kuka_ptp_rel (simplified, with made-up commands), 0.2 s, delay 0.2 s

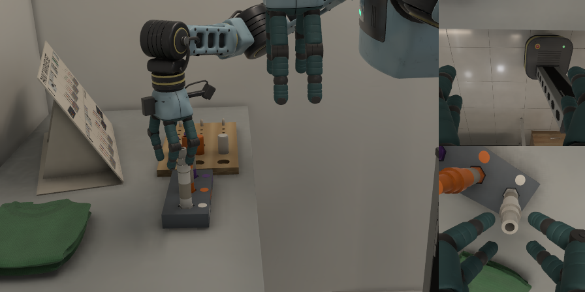R joints 58 2 -64 74 -128 101 120, 479 30 143, 0 0 -100, -51 86 0, 33, tips 18 -25 131, 19 25 131, -19 24 131, -19 -24 131. L joints 114 97 -82 132 -70 115 -50, 293 361 377, 0 0 -100, 0 -100 0, 112, tips 19 66 131, 19 -66 131, -19 -66 131, -19 66 131. Torso joints 791. Base. Camera 362 1048 560, 3 -93 -37, -100 -2 -4

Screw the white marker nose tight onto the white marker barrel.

R: PTP_REL {A1 1.83, A2 1.40, A3 -3.24, A4 2.21, A5 3.14, A6 -1.44, A7 -20.82}
R: GRIP(32.8)
